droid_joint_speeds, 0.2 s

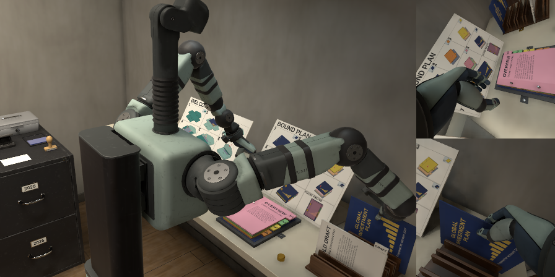R joints 116 25 -18 73 -47 -2 2, 630 -318 154, 12 51 -85, 99 -4 12, 0, tips 13 35 104, 17 44 105, 4 45 105, -11 45 103. L joints 139 2 -8 113 -29 -2 -33, 495 152 166, -11 -4 -99, -80 59 7, 35, tips 13 -16 104, 18 -63 105, 3 -64 105, -10 -64 102. Torso joints 737. Base. Camera -439 -806 843, 57 72 -39, 79 -61 3

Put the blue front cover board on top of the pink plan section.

[0.09, -0.01, -0.03, 0.03, 0.00, -0.04, 0.02, 1.00, 0.000, 0.000, 0.000, -0.001, -0.005, -0.004, 0.000, 0.000, 0.000, 0.000, 0.000, 0.000, 0.00, 0.00, 0.00, 0.00, 0.00, 0.00, 0.00, 0.56, 0.000, 0.000, 0.000, 0.000, 0.000, 0.000, 0.000, 0.000, 0.000, 0.000, 0.000, 0.000, 0.000, 0.000, 0.000, 0.00]
